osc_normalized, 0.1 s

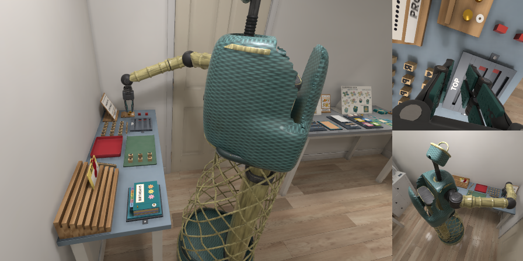R 875 -335 912, 0 1 -100, -83 -56 0, 25. Base. Camera -16 912 1596, 23 -84 -50, -95 -30 8

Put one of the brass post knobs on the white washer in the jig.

[0.082, -0.100, -0.031, 0.000, -0.001, -0.042, 0.55, 0.000, 0.000, 0.000]
